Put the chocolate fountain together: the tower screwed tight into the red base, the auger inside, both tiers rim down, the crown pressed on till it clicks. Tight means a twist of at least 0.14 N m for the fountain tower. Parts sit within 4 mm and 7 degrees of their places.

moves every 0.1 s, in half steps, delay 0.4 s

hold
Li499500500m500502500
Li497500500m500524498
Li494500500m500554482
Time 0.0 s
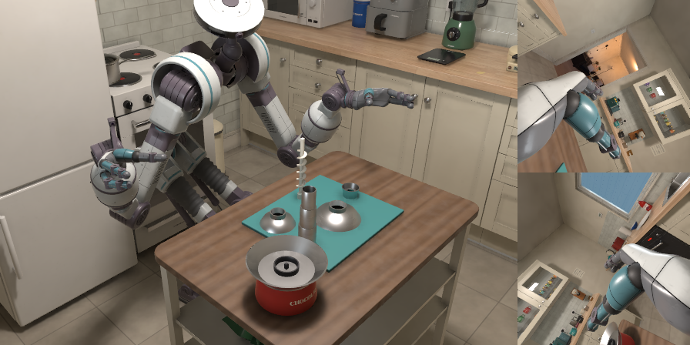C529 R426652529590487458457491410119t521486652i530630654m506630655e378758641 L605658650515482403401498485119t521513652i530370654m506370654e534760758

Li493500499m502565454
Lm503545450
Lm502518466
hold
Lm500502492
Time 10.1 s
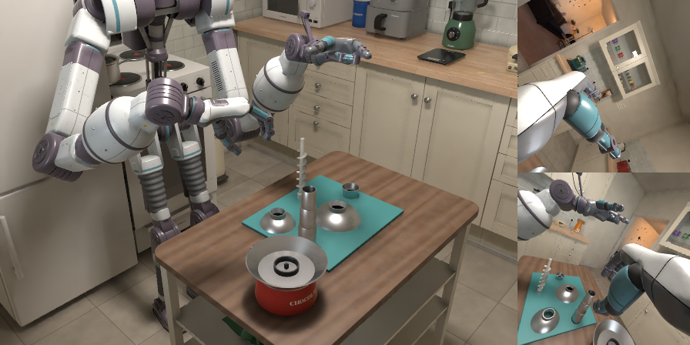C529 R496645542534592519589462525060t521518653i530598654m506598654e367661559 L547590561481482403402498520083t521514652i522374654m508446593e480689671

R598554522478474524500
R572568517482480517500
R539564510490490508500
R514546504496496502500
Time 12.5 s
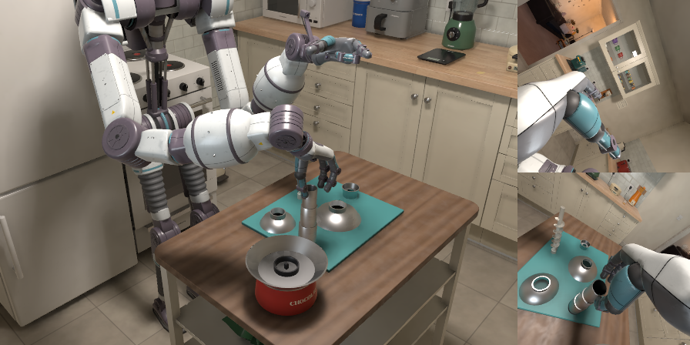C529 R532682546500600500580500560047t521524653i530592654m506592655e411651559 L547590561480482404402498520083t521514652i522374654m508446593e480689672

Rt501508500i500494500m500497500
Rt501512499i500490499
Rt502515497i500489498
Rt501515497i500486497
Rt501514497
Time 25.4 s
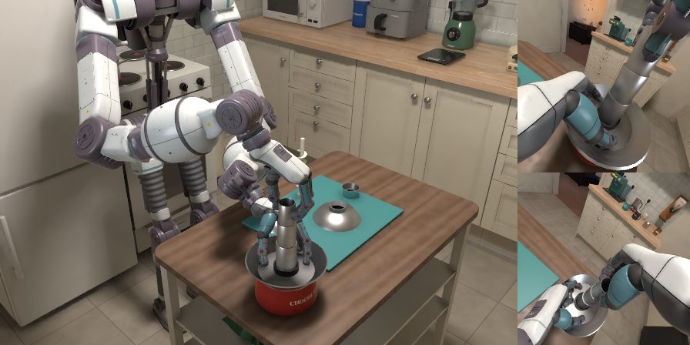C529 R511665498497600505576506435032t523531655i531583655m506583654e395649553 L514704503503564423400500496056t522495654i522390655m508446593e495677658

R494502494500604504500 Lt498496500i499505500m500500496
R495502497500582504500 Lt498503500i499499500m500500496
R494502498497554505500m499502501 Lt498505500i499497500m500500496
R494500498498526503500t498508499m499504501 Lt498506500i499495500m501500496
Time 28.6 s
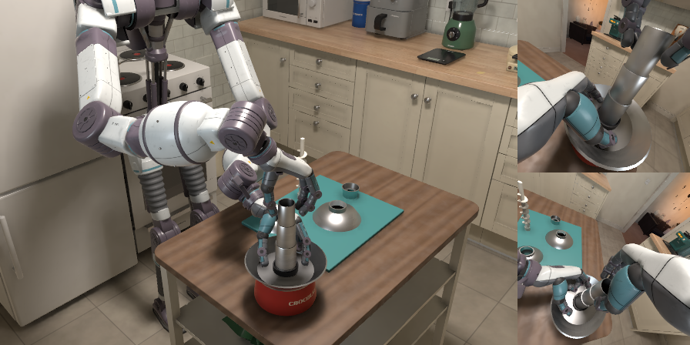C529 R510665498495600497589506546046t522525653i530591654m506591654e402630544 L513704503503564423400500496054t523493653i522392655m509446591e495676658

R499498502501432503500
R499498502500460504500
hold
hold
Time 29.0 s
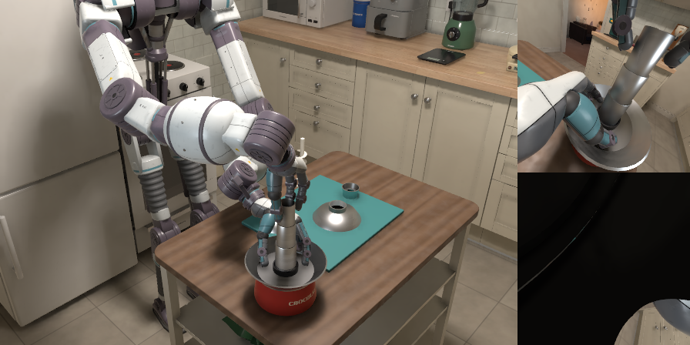C529 R510666499499600495538505592046t522525653i530591654m506591654e423616547 L513704503503564423400500496054t523493653i523392655m509446591e495677658

hold
hold
hold
R501502498
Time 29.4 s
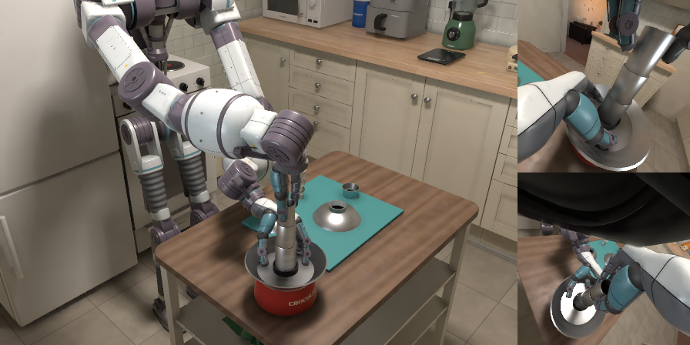C529 R509665499498600495521505598046t522525653i530591654m506591654e430611549 L513704503503564423400500496054t523493653i523392655m509446591e495677658

hold
R501502498
R503502499
hold
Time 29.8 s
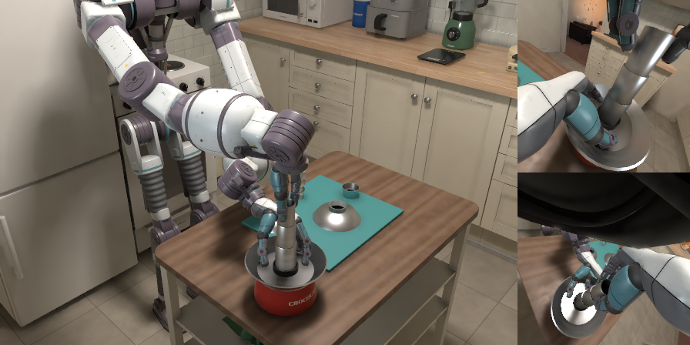C529 R509665499498600495521506598046t522525653i530591654m506591654e430611549 L513704503503564423400500496054t523493653i523392655m509446591e495677658

hold
R501500498500502500500t500502500i500498500m500497500 L503514499
R501500498500506500500t500504500i500496500m500495500 L503518499
Rt499504500i500496500m500495500
Rt499499500i500496500m500495500 L500518500
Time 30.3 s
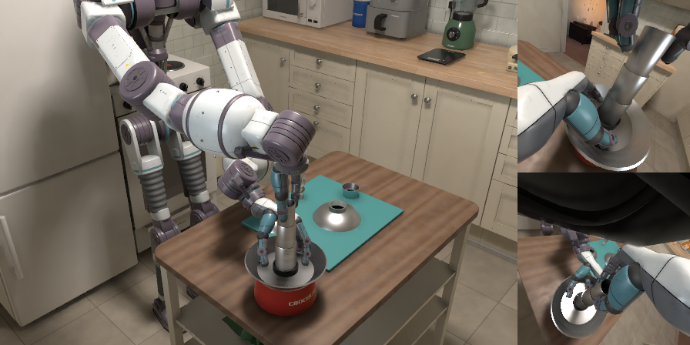C529 R510665499498600495521506598046t522525653i530591654m506591654e431610549 L513704503503564423400500496054t523493653i523392655m509446591e495677658

Rt500499500i500496500m500495500
Ri500496500m500495500
Ri500496500m500495500
R499502497501504498500i500496500m500495500
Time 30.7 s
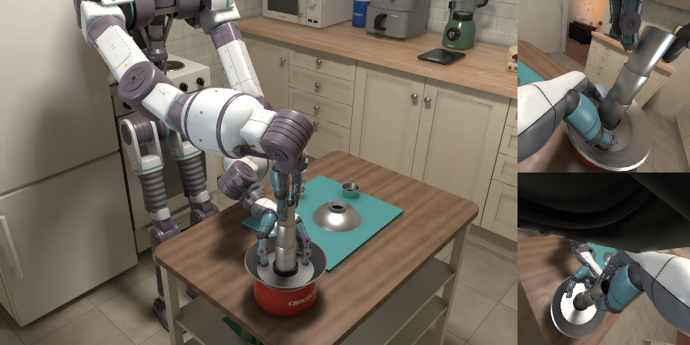C529 R509665499497600495524506597040t521526653i530587654m506586654e430611549 L513704503503564423400500496054t524493653i523392655m509446591e495677658

R502500497501516498500i500496500m500498500
R502502497502532501500i500496500m500501500e459524483
R502502497502558501500t501505500i500499500m500498500
R502502497501584498500t501510499i500497499m500496499
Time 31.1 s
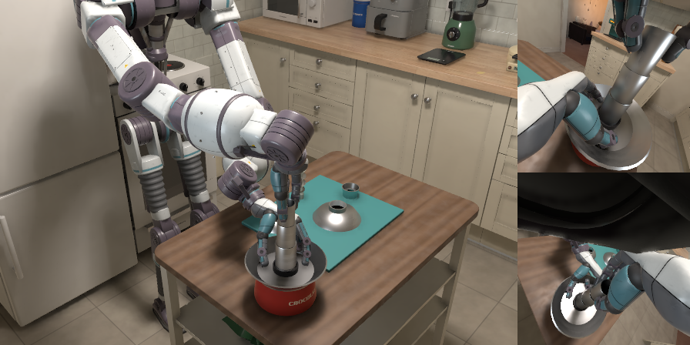C529 R510665499498600495524506597036t521525653i529582654m506580655e429612548 L513705503503564423400500497054t524493653i524392655m509446591e495677658

R500500496502596497500t501515497i500494498m500494498
R502500497502598497500t501516497i500492498
R504500498502598497500t502514497m501493497e419578512
R502500497502596497500m501492497e437580524
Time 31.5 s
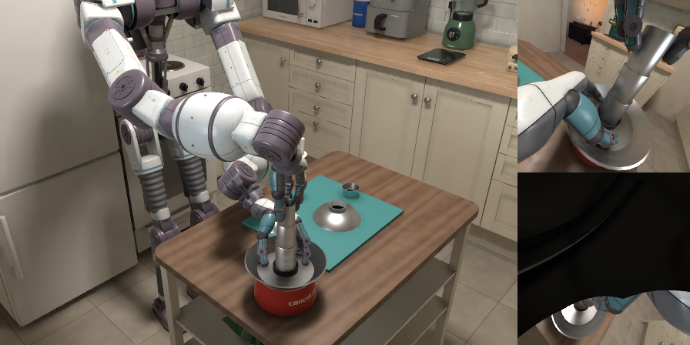C529 R510666499495600495554507584034t521526654i530580655m506580655e415621545 L513705503503564423400500497054t525493653i524392655m509446591e495677658

R502500497502596497500
R502500497501594498500
R502500497501594498500
R502500497500596500500
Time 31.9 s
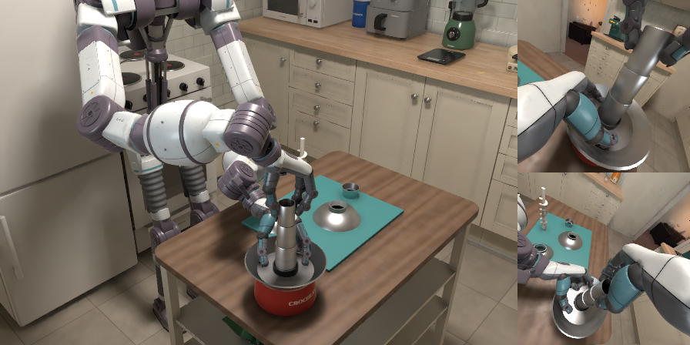C529 R511666499493600499596507527032t521528653i530580655m506581655e398637546 L513705503503564423400500496054t525493653i524392655m509446591e495677658

R502500497500596500500
R501502498500600500500
R500502496499606502500
R500502496501612503500
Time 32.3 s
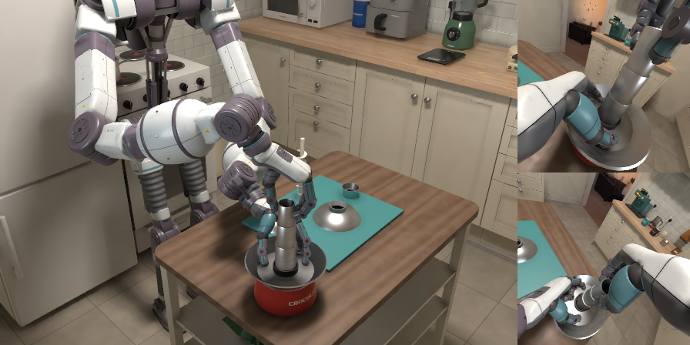C529 R511666499495600504590506458032t521529653i530580655m506581655e392645549 L513705503503564423400501496054t524493653i523392655m509446591e495677658

R499502497501614503500
R501502498501604503500
R501502498500582504500
R503502499500556504500
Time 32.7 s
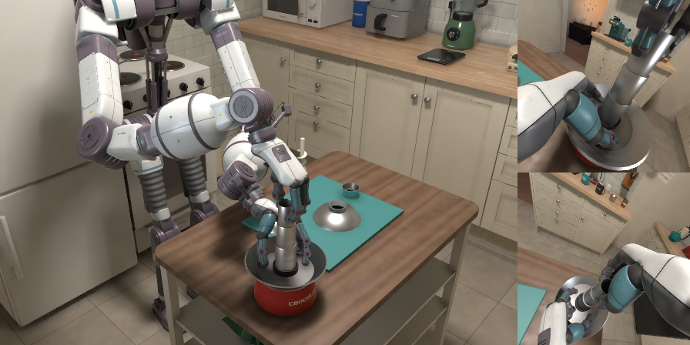C529 R511666498500600506536505407032t522528653i530580655m506581655e403649555 L513705503503564423400501496054t525493653i523392655m509446591e495677658

R503502499500528504500
hold
hold
R503504499502500501500t500511498i499493498m500493498
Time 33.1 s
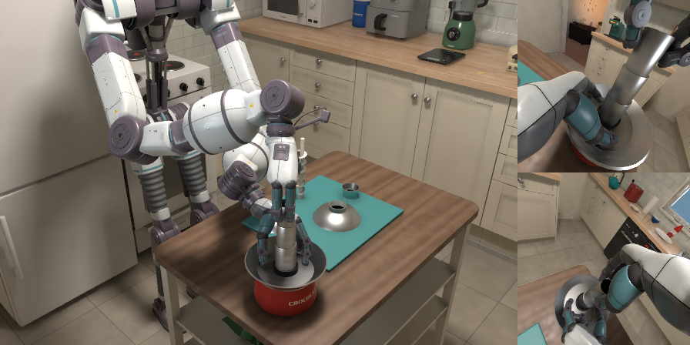C529 R511666497504600504469505405032t522528653i530580655m506580655e419649561 L513705503503564423400501496054t525493653i523392655m509446591e495677658

R503506499t500504499i500497499m500497499
Rt500499500i500501500m501500500
Rm500501500
Ri500501500m500501500
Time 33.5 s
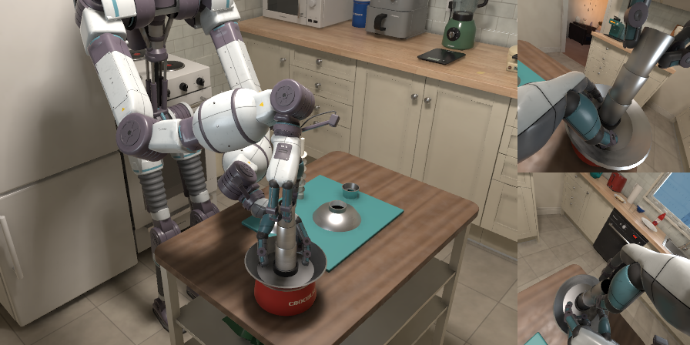C529 R511666497503600503462504408032t522528653i530580655m506580655e420648561 L513705503503564423400501496054t525493653i523391655m509446591e495677658

R503506499500498500500t500499500i500501500m500501500
R503504499500486500500t500498500i500502500m500502500
R503502499500468500500t500495500i500507500m500507499
R503500499500434500500i500510500m500510499e434508477
R503500499500404500500t500498500i500507500m500508499
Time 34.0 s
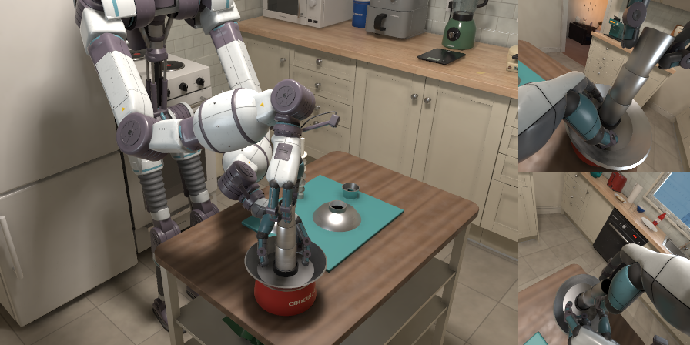C529 R511666497503600504462504408035t522526653i530582655m505582655e420648561 L513705503503564423400501496054t525493653i523392655m509446591e495677658

R498498499499390497500t500501500i500502500m500502500
R499500502500386496500t500502500
R500498500500392496500t500502500e425484469
R500498500502398497500
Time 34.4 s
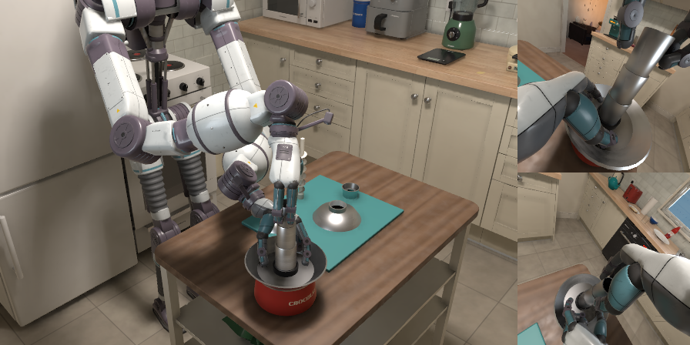C529 R512666498500600504497504400048t521522653i530591655m506591654e409649557 L513705503503564423400501496054t525493653i523392655m509446591e495677658

R498500499502402497500
R499500497502404497500 L503518499
R499500497501406498500
R501500498501406498500e517446473
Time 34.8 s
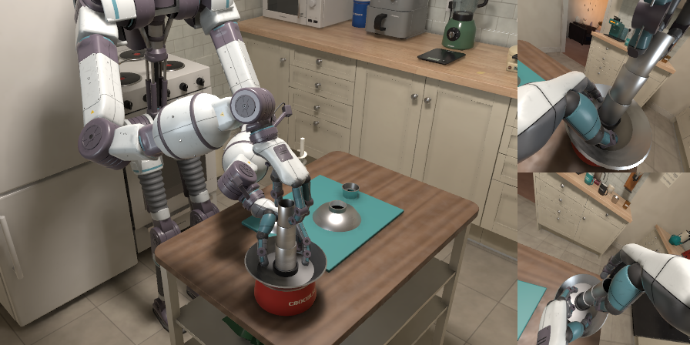C529 R512666499495600503571505430047t522524653i530591655m505592654e393646551 L513705503503564423400501496054t525493653i523391655m509446591e495677658

R500500500501406498500e523422465
R497500493501406498500
R495500492503406499500
R499504497502404501500
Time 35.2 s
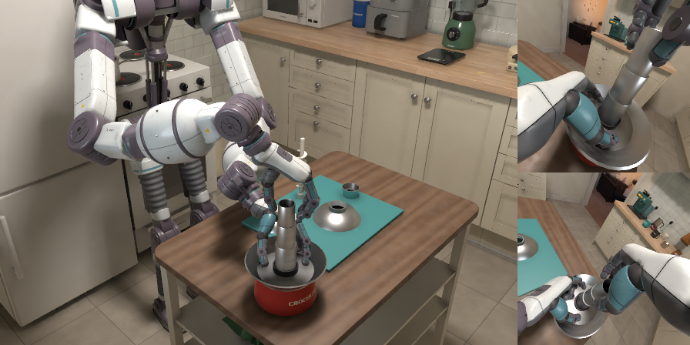C529 R511666500494600500600506494047t522524653i530591655m505591654e394638546 L513705503503564423400501496054t525493653i523391655m509446591e495677658

R501500498499402502500
R501500498501406503500
R500500496500422504500
R500498496500444504500
